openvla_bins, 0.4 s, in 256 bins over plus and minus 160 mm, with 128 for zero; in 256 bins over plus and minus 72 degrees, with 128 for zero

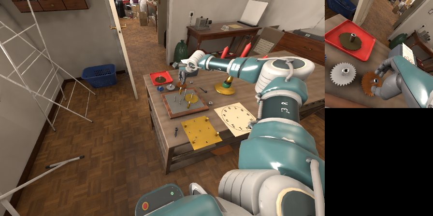R 137 -189 753, 0 64 77, -17 -76 63, 30, tips 15 24 125, 23 69 125, 7 69 125, -10 41 66, -21 39 60. Base. Head -20 50. Camera 1353, 0 -64 -77

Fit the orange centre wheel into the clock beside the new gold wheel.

128 132 132 128 128 128 78 128 128 128 128 128 128 128 128 128 128 128 128 128 128 128 128 128 128 128 128
